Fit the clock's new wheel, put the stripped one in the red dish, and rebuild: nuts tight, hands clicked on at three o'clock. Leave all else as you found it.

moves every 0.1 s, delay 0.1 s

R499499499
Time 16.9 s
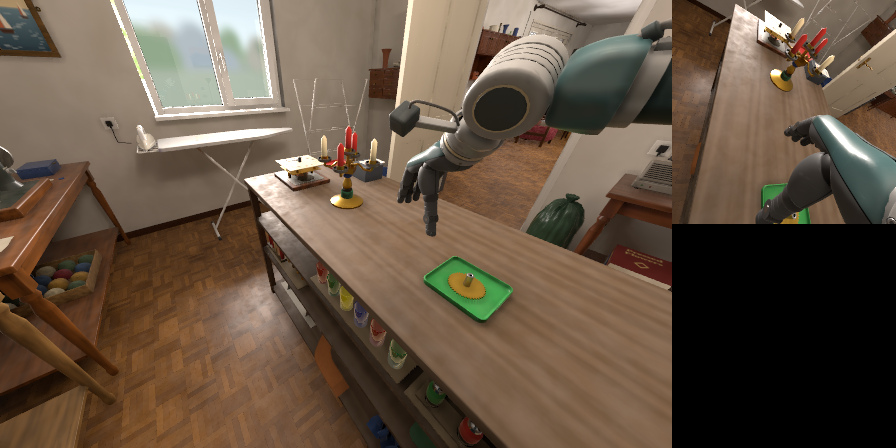C532 R537550339500600500488500599096t515488623i521606624m504606625r487607622l472604602e598502254 E493533

R499497499
R499491499e501493500
R499483498e501484500
R499476498e501479500
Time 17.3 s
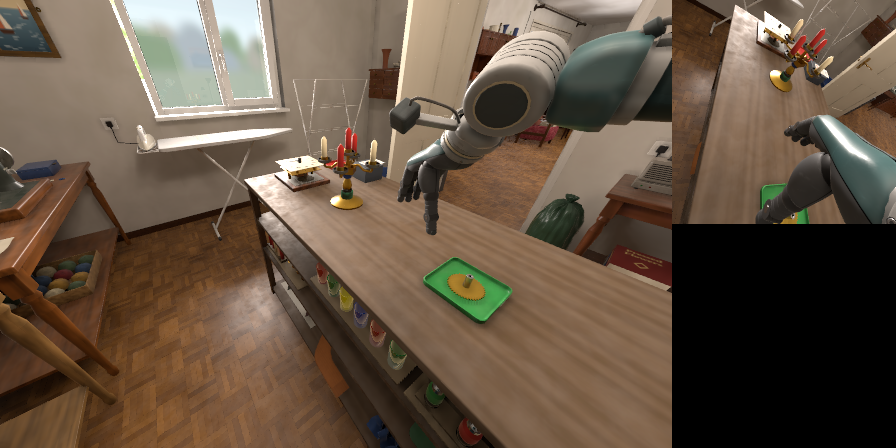C532 R537549338500600500488500599096t515488623i521606624m504606625r487607622l472604602e598502254 E493533

R499473498e501479500
R499474499e501479500
R499477499e501479500
R499479499e501480500
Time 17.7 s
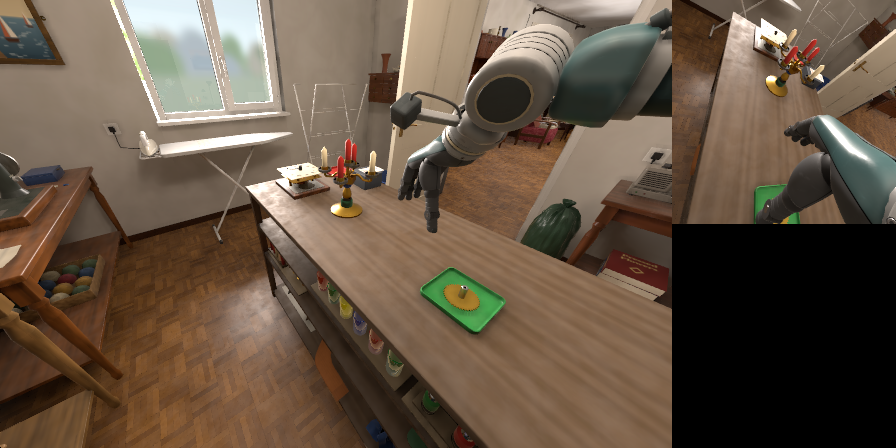C532 R537548338500600500488500599096t515488623i521606624m504606625r487607622l472604602e598501254 E493533

R499479499e501481500
R499479499e501481500
R499480499e502481500
R499484499e502481501
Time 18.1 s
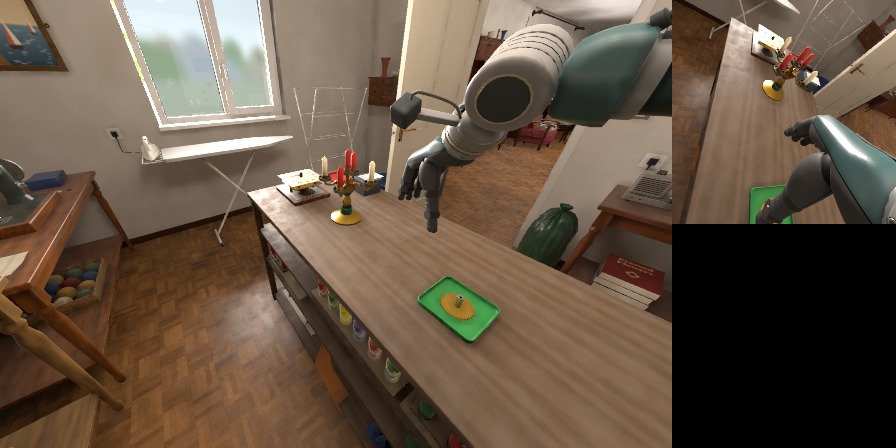C532 R537548338500600500488500599096t515488623i521606624m504606625r487607622l472604602e597502254 E493533

R499491499e502488501
hold
hold
hold
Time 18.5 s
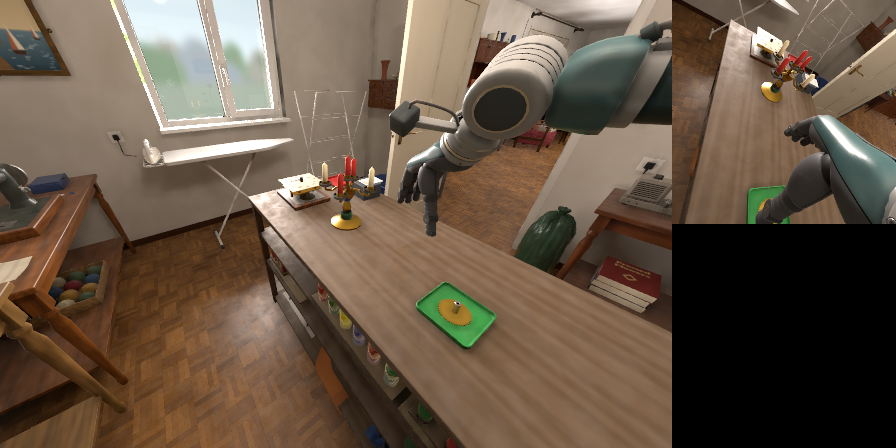C532 R537550339500600500488500599096t515488623i521606624m504606625r487607622l472604602e598502254 E493533

hold
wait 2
R501498500502499499500
R503497501504498498500
R506496503506497496500
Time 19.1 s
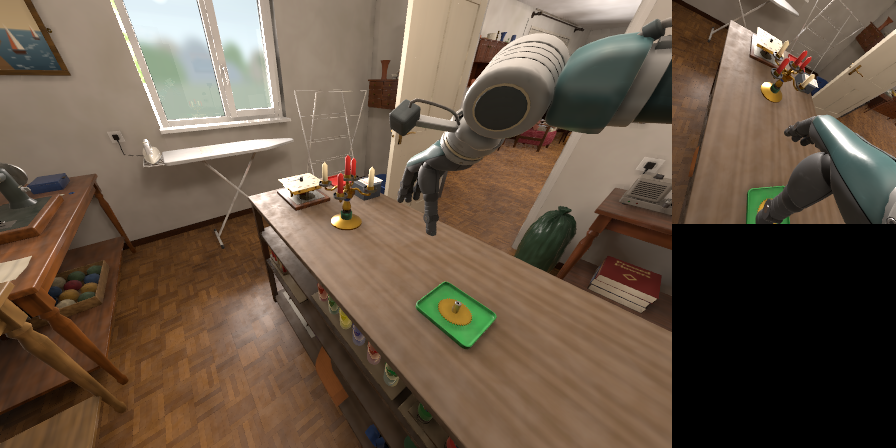C532 R537549339500600501488499599096t515488623i521606624m504606625r487607622l472604602e598502254 E493533

R509494505507496495500
R512491507509495494500e506503492
R515489508512494492500e507504489
R516487508514493490500e509506488
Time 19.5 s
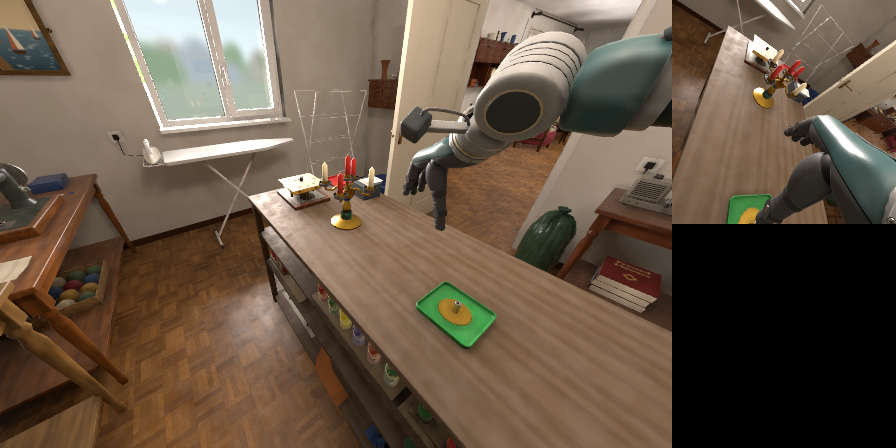C532 R542547342507599511482490598096t515488623i521606624m504606625r487607622l472604602e600503251 E493533

R518485509516492488500e510508487
R519483509517491487500e511508486
R519481508518490485500e512510485
R519479507519489482500e512512485
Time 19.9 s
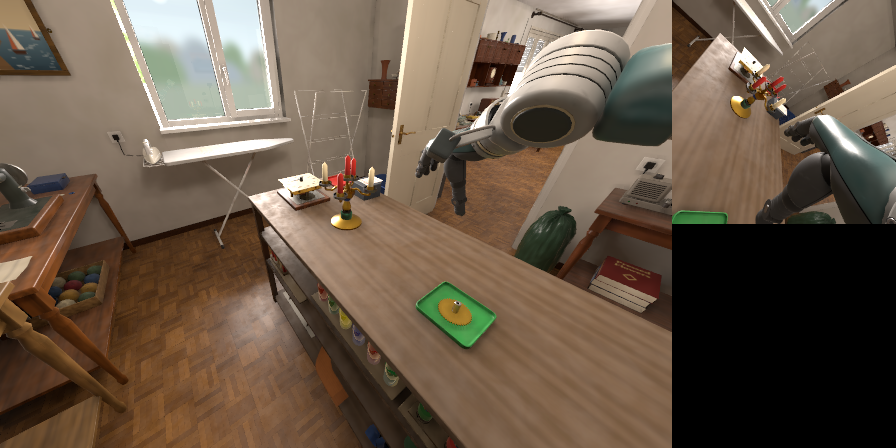C532 R551540347522590537465471589096t515488623i521606624m504606625r487607622l472604602e604506244 E493533

R518477506520489480500e512514485
R516475504521488478500e513515485
R513473502522487475500e514517485
R510472499523487473500e514519485
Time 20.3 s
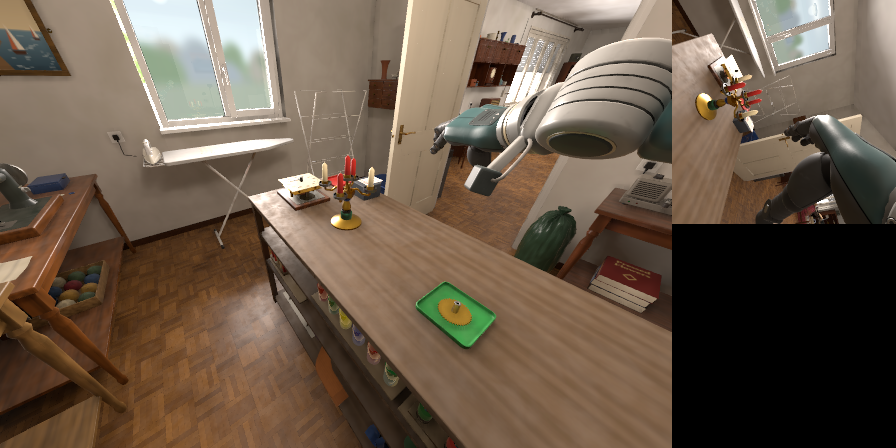C532 R559531351536570562444462574096t515488623i521606624m504606625r487607622l472604602e608510239 E493533

R506473496524487471500e513521486
R502473494525487469500e513523487
R497473491525487467500e513524489
R491475488526487465500e512525491
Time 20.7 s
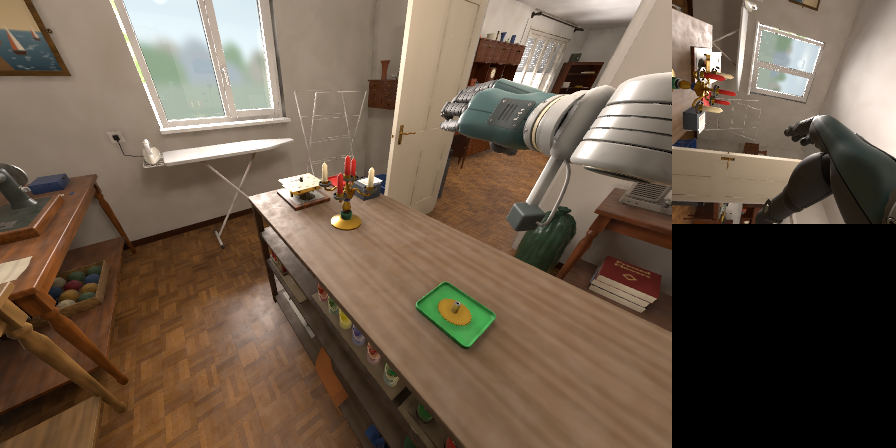C532 R563517351542526587417471548096t515488623i521606624m504606625r487607622l472604602e613518233 E493533

R485478485527487463500e512526493
R480482482528487461500e511526495
R476487480529487459500e509525497
R472494479529488457500
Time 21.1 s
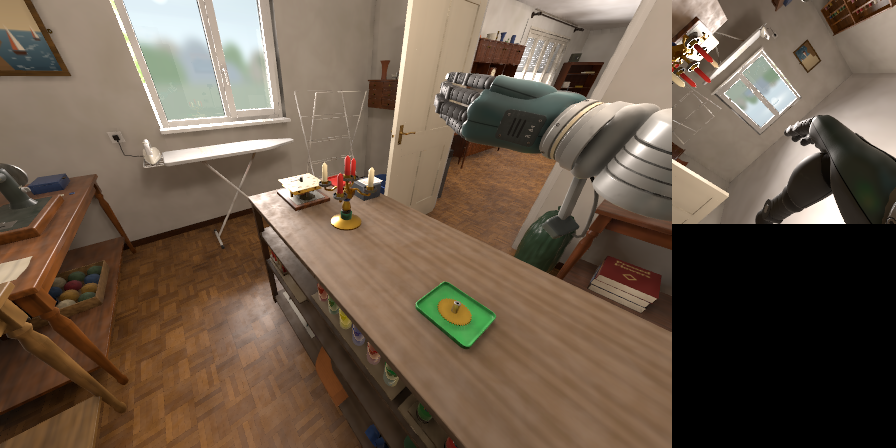C532 R557506346523472593404507526096t515488623i521606624m504606625r487607622l472604602e618528230 E493533

R470502478530488456500
R468511477531488455500
R468521478531487454500
R470530479530487453500
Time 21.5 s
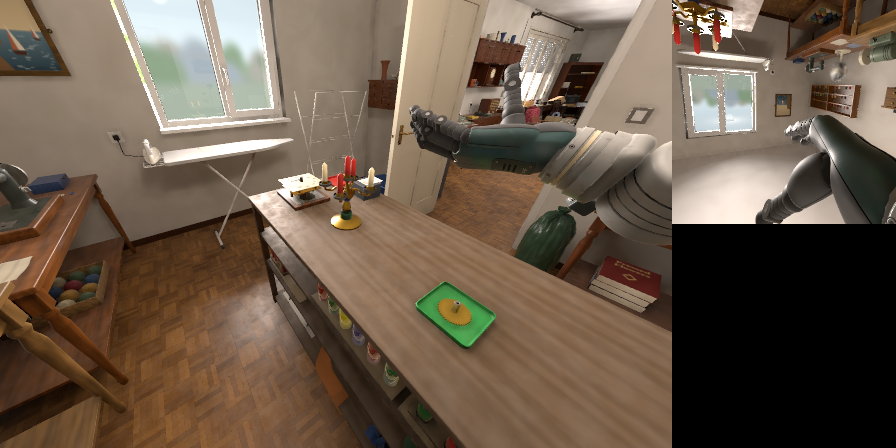C532 R543505336475435572421556524096t515488623i521606624m504606625r487607622l472604602e621538231 E493533

R473538481529487453500e504521509
R476546483529487453500e504522511
R482552486528487453500e503521512
R488555489527486454500e502517512
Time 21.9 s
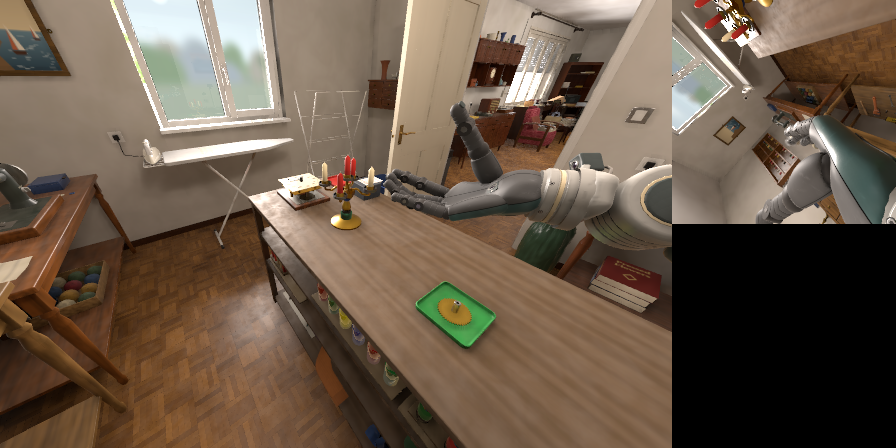C532 R528525325417454530471583547096t515488623i521606624m504606625r487607622l472604602e623549236 E493533

R495555492525485455500e501515513
R501555496523485455500e501513514
R508553500521486456500e500511515
R514548503520486457500e500509515
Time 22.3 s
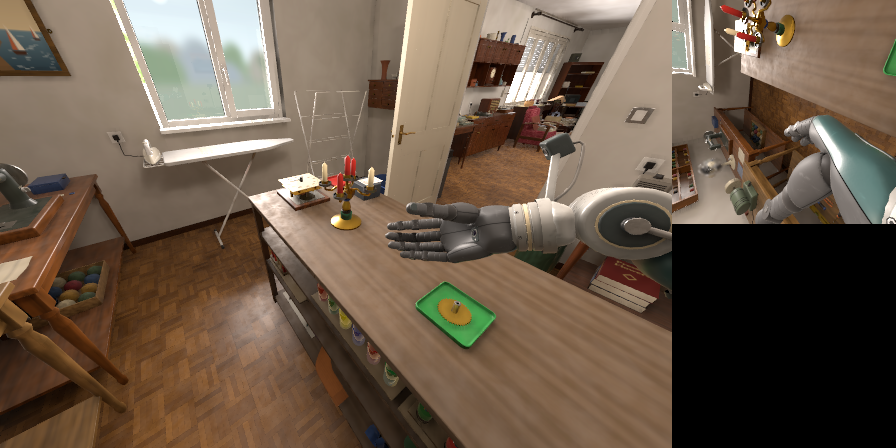C532 R526548322400503505506571570096t515488623i521606624m504606625r487607622l472604602e623554241 E493533

R520542506518486459500
R524535509515487460500
R527528511513489462500e497506517
R528520511511490464500
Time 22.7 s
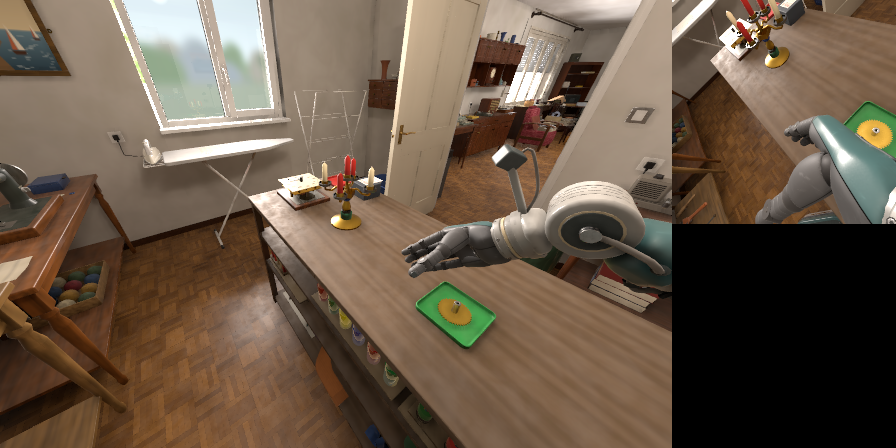C532 R535569324420560494524540588096t515488623i521606624m504606625r487607622l472604602e622558248 E493533

R527512510509492467500
R526507510507494471500
R524503509505495474500
R522500507504496477500
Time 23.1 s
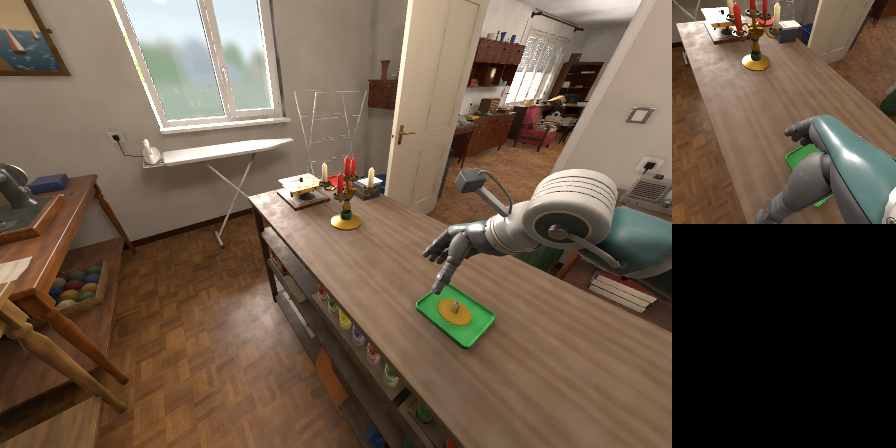C532 R549577329458591496526516595096t515488623i521606624m504606625r487607622l472604602e621561256 E493533

R519497506503497480500
R517496505502498483500
R513496504502498486500
R510496502501499489500
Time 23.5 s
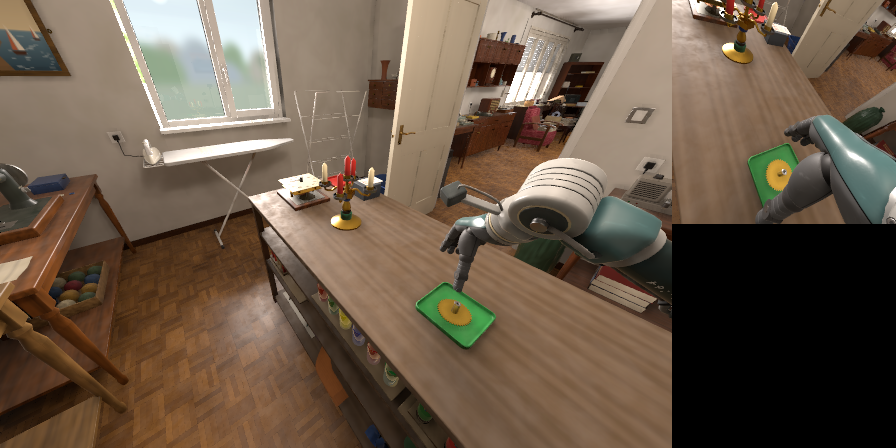C532 R559577332487599499524504597096t515488623i521606624m504606625r487607622l472604602e619563262 E493533

R507497501501499492500
R504498500
R501498499500500498500
hold
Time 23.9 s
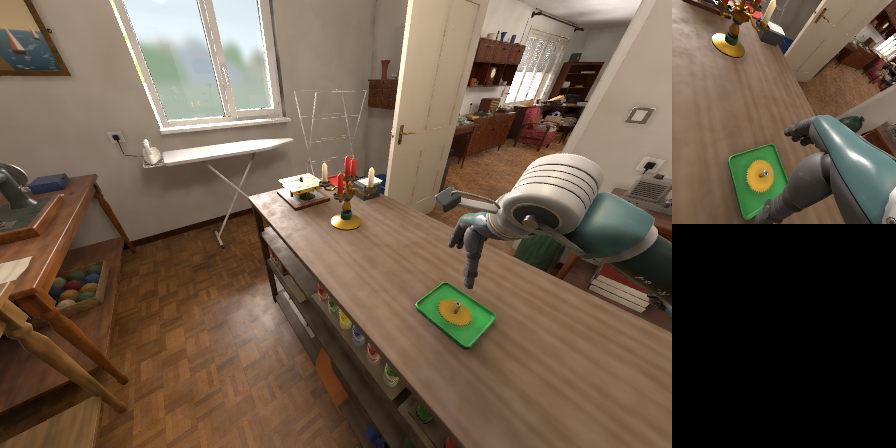C532 R564576333499600500523500597096t515488623i521606624m504606625r487607622l472604602e618563264 E493533

hold
hold
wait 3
R498499498
hold
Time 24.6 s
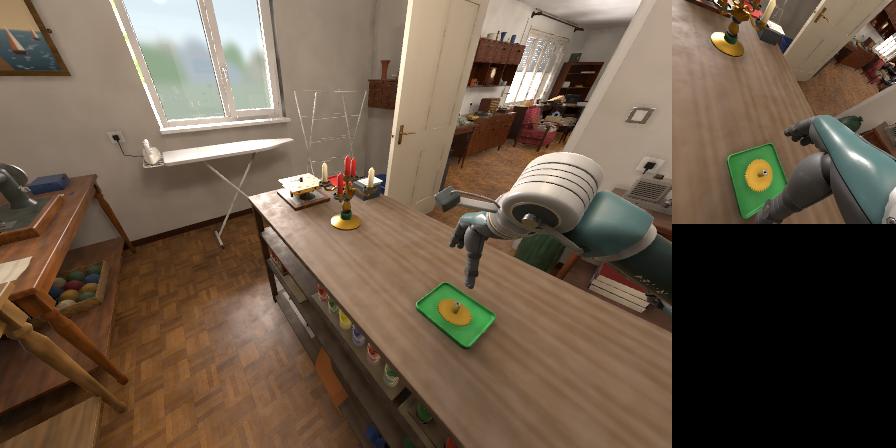C532 R564576333500600500523500597096t515488623i521606624m504606625r487607622l472604602e618563264 E493533

R498499498
hold
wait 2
Ri498500500m500487500r500495501
Ri496500500m500461491r500472499l501485506
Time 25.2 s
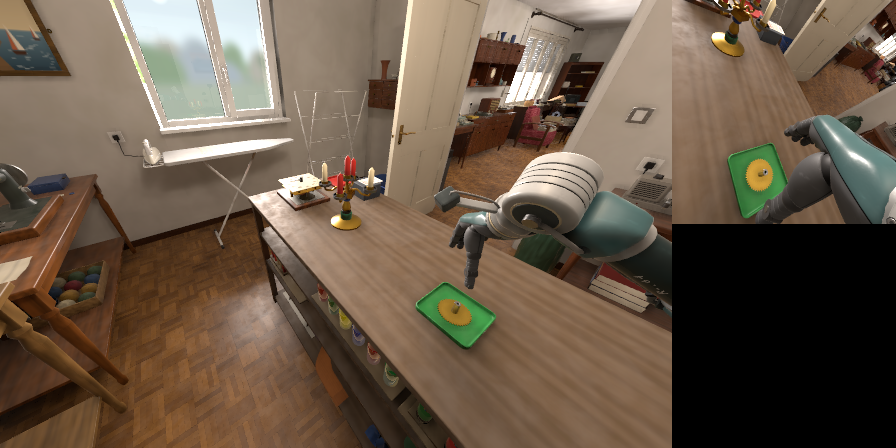C532 R563576333500600500523500597096t515488623i521606624m504606625r487607622l472604602e618563264 E493533

Ri495500500m501444468r501440477l505454502
Rm502455454r502442452l507437477
Ri498500500m502478461r505468448l506454454
Rr502494469l504483460
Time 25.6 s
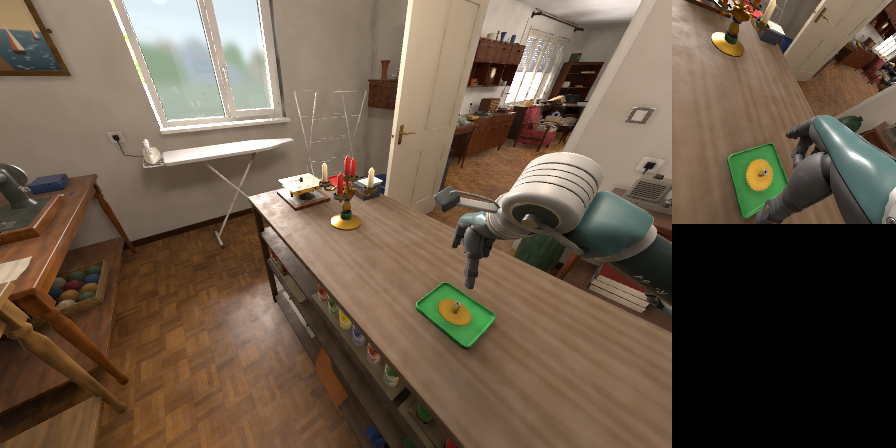C532 R563576333500600500523500597072t515488623i516604624m505546587r490542587l477545593e618563264 E493533

Rr500500489l501499482
Rm500500498l500501494
R498499494t500504501i500496501r500500499l501501496
R497499482t500510501i500490501r500500499
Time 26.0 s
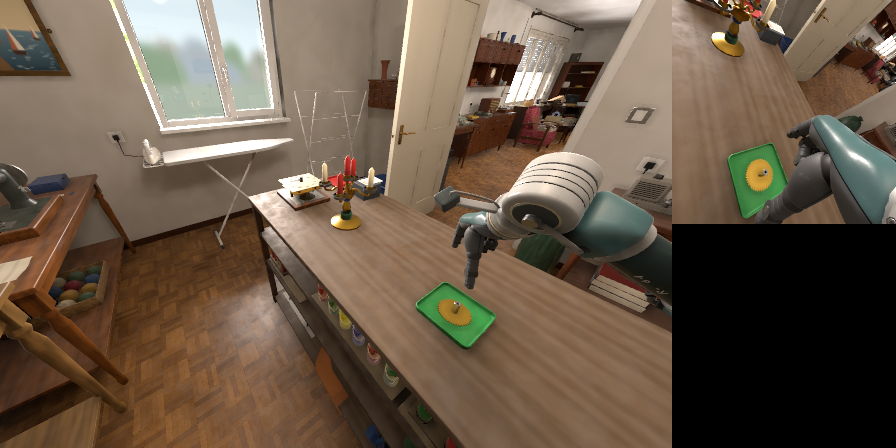C532 R563576333500600500523500597072t515488623i515605624m506544575r490540567l478539562e618563264 E493533

R497498470t500512501i500489501
R497498463501500500500t500511500i500487496
R497498464t500510494i500487488
R497499471t500512487i501486483
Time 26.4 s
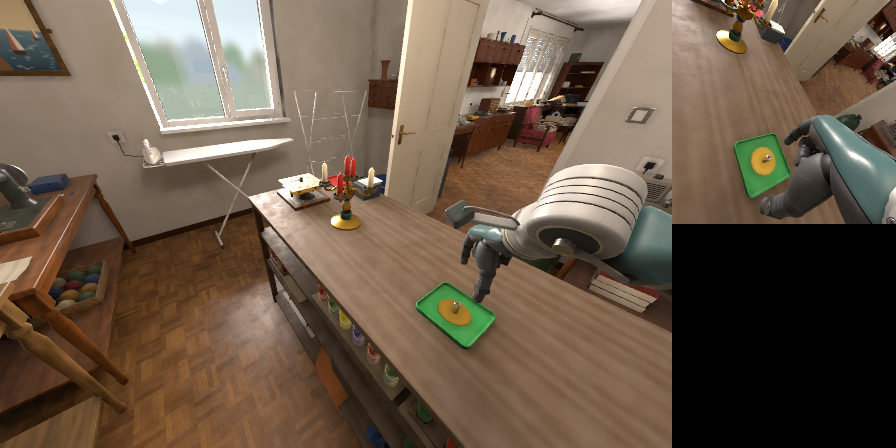C532 R562575321500600501523499597049t515502624i515588623m506544575r490540566l479539560e620560257 E493533

R497499481t501512483i501489487
R497499491t501510488i501490494
Rt501511494i501491499
Rt500510498i500495500
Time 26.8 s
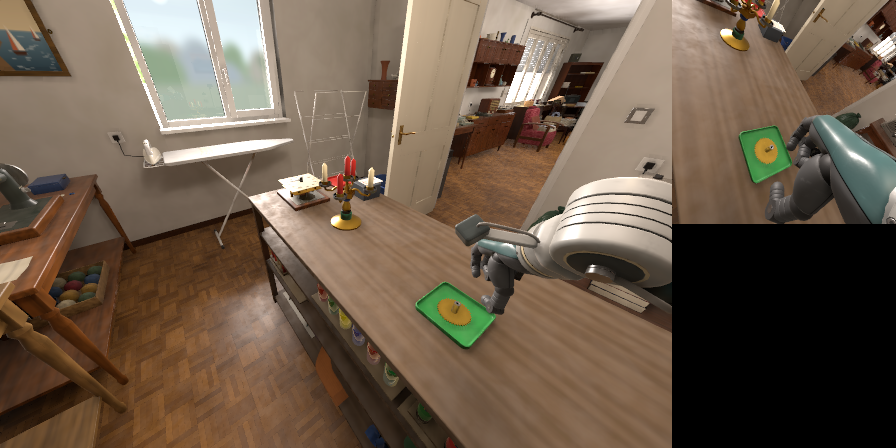C532 R562575314500600501523499597026t517517608i517573608m506544575r490540566l479539560e622558250 E493533

R499500499t500504499i500497500
hold
Rt500499500
R499499499t500502500
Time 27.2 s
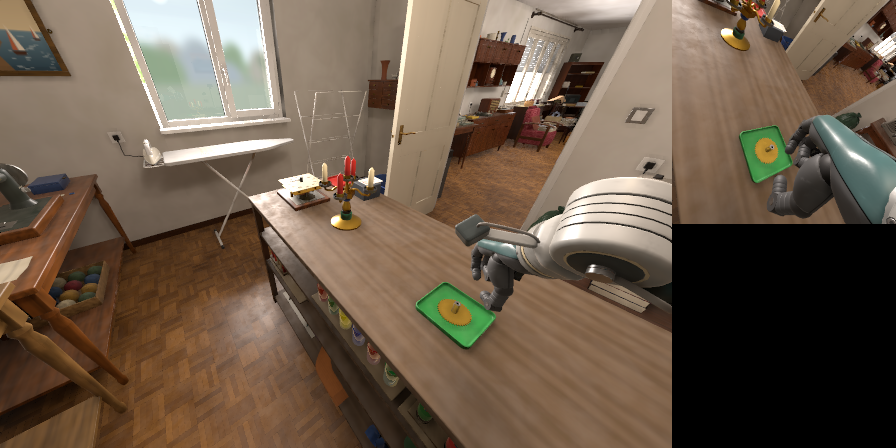C532 R562575314500600500523500597018t517523606i517569608m506544574r490540566l479539560e622558250 E493533

Rt500502499i500496499m500500499l500500499 B501501500
Rt501509497i502490496m500500497r500500497l500500497 B502503499
Rt500502499i500498499m500499500r499500500l500499500 B504506497
Rt500499501i499504501m500500501r500500501l500500501 B506509495
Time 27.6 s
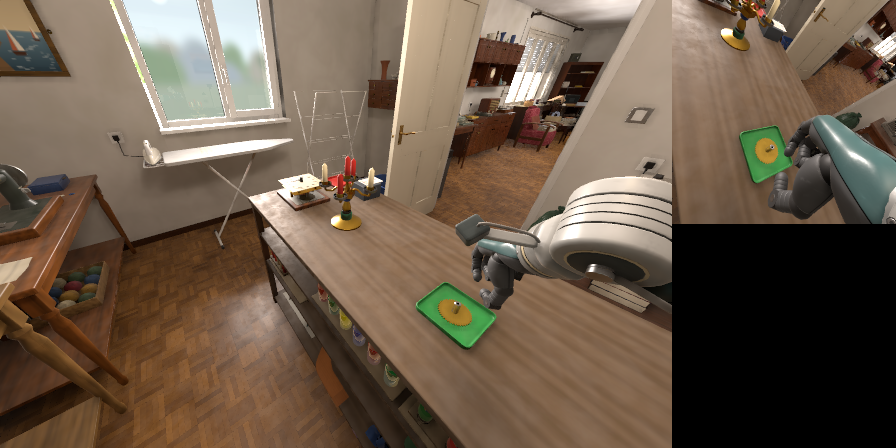C532 R562575314500600500523500597009t517528605i518562605m506544572r490540565l479539558e622558250 E493533

B508512493
B510515492
B512518491
B514521490
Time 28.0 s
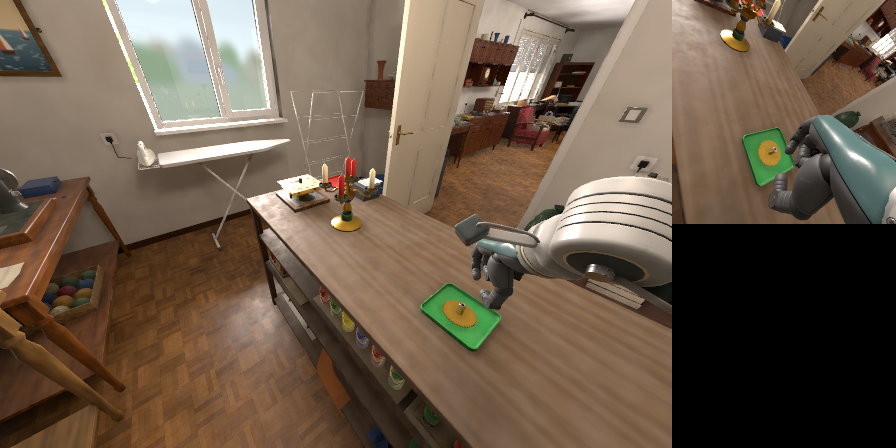C532 R562575314500600500523500597015t517526606i517568607m506544574r490540566l479539560e622558250 E493533

B516524488
B518527487
B520529485
B522531484
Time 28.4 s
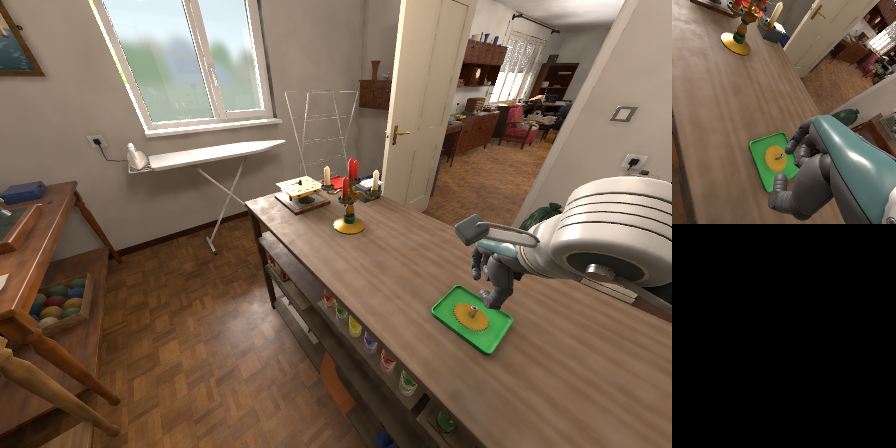C532 R562575314500600500523500597015t517526606i517568607m506544574r490540566l479539560e623558250 E493533

B523534482
B525537481
B527539480
B529542479
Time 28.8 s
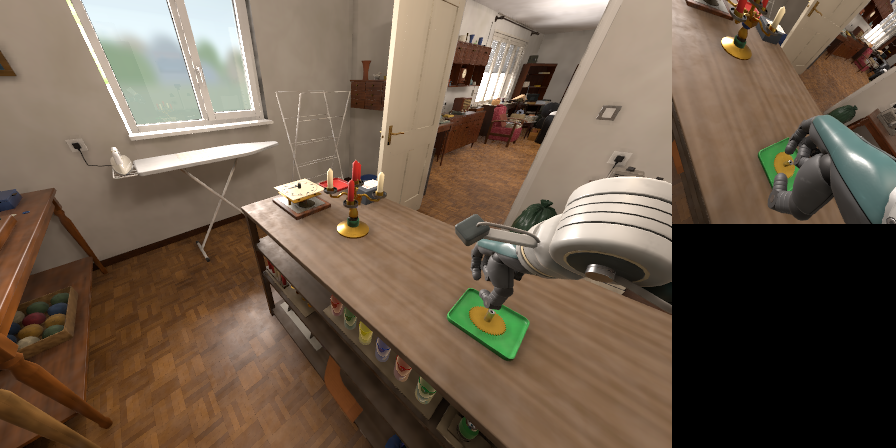C532 R562575314500600500523500597015t517526606i517568607m506544574r490540566l479539560e622558250 E493533

B530544478
B531546477
B533548476
B535550474
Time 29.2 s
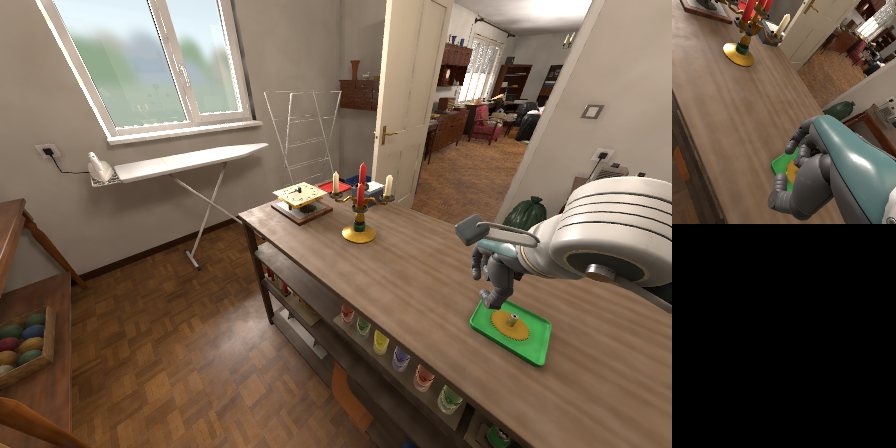C532 R562575314500600500523500597015t517526606i517568607m506544574r490540566l479539560e622558250 E493533

B536551473
B537553473
B538555472
B539557471
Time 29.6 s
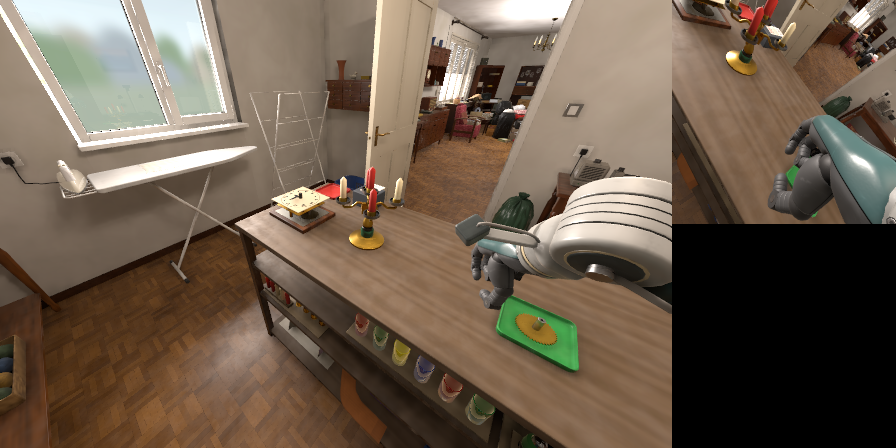C532 R562575314500600500523500597015t517526606i517568607m506544574r490540566l479539560e625558250 E493533

B540558470
B541559470
B543560469
B543561469
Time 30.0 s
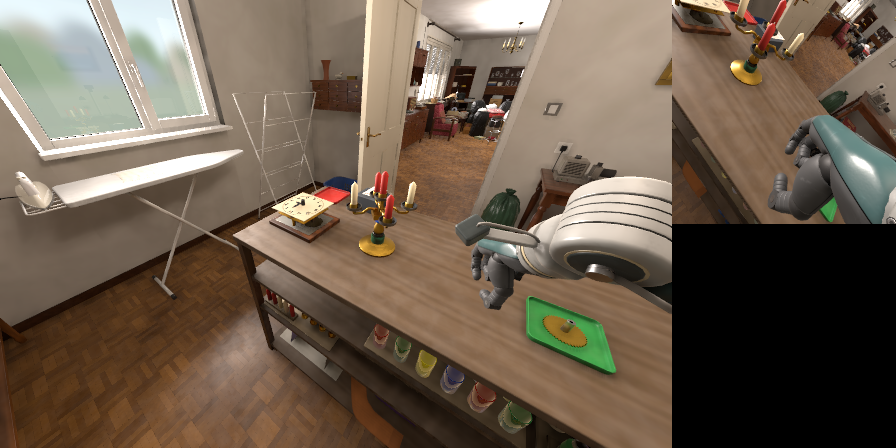C532 R562575314500600500523500597015t517526606i517568607m506544574r490540566l479539560e625558250 E493533

B544562468
B544562468
B545563467
B545564467
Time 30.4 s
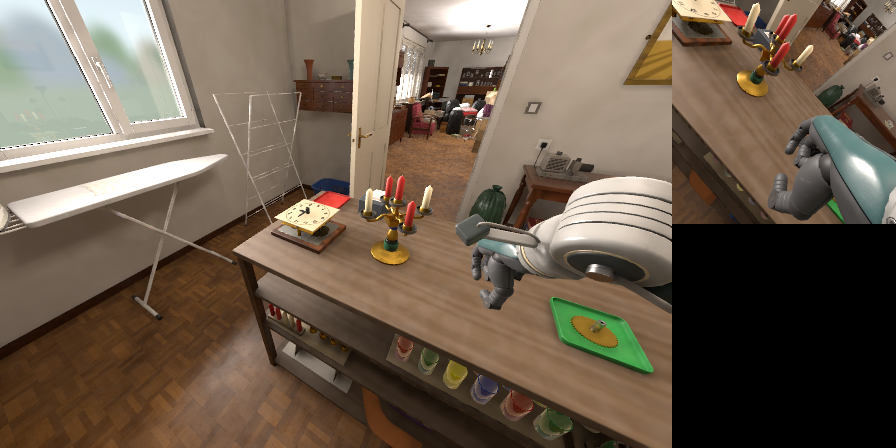C532 R562575314500600500523500597015t517526606i517568607m506544574r490540566l479539560e622558250 E493533

B545564467
B545564467
B545564467
B545564467
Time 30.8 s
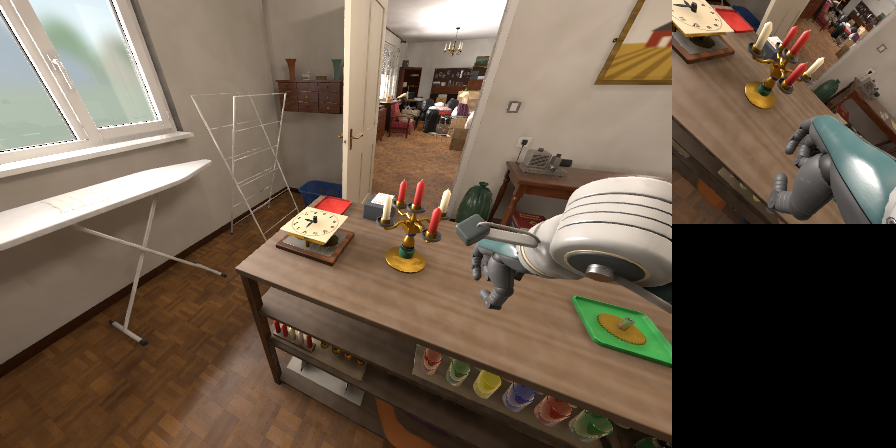C532 R562575314500600500523500597015t517526606i517568607m506544574r490540566l479539560e622558250 E493533

B545564468
B544564468
B544563468
B544562468
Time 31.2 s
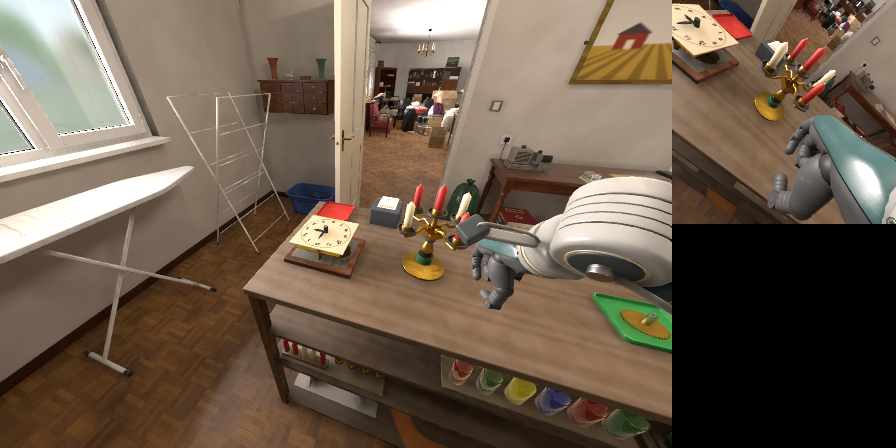C532 R562575314500600500523500597015t517526606i517568607m506544574r490540566l479539560e625558249 E493533

B544561468
B543561468
B542560469
B540558470
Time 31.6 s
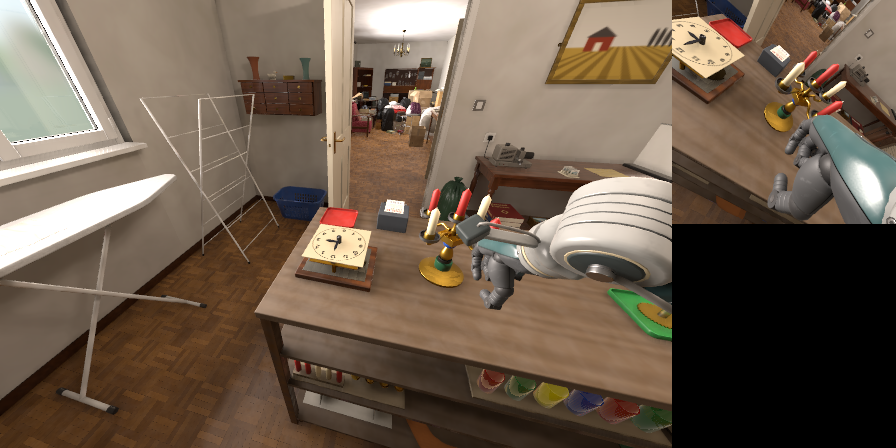C532 R562575314500600500523500597015t517526606i517568607m506544574r490540566l479539560e622558250 E493533

B540557471
B539556471
B538555472
B536553473
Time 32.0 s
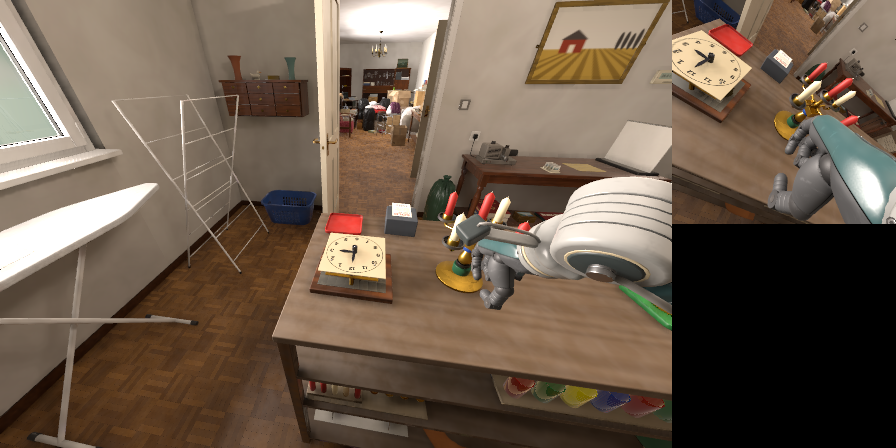C532 R562575314500600500523500597015t517526606i517568607m506544574r490540566l479539560e625558249 E493533

B535551474
B534549475
B533547476
B531545477
